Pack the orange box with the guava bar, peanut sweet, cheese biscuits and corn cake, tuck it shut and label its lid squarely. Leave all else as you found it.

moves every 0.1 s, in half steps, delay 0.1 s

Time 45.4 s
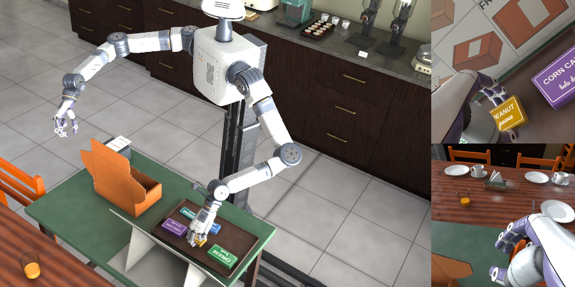C538 R367794633536585461426500433026t515526625i524567625m506567625r490540566l479539560e404744742 L504850546501600500559500581040t515483624i523427625m507427625r491460559l479460554e592786602

L467412540
L457416550e490488482
L449428558r499499499l500499499
L446446566
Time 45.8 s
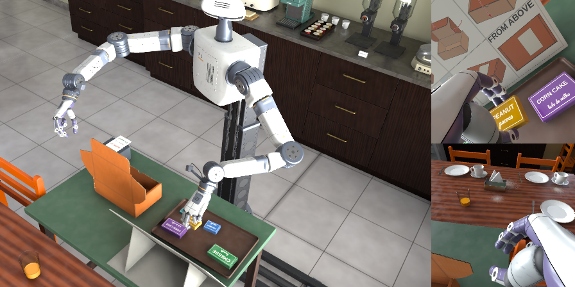C538 R367794633536585461426500433026t515526625i524567625m506567625r490540566l479539560e404744742 L497833555501600499559500581040t515483624i523427625m507427625r491459557l479459552e592783599

L440466574
L433482580r500498499
L428492584
L424498583
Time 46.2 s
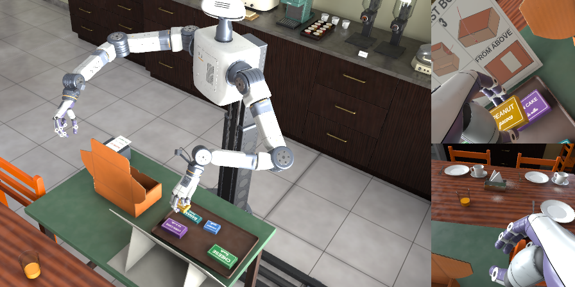C538 R367794633536585461426500433026t515526625i524567625m506567625r490540566l479539560e404744742 L485826569501600500559500581040t515483624i523427625m507427625r490458556l478458551e584789599

L420500578
L414502574
L412504566
L409508563
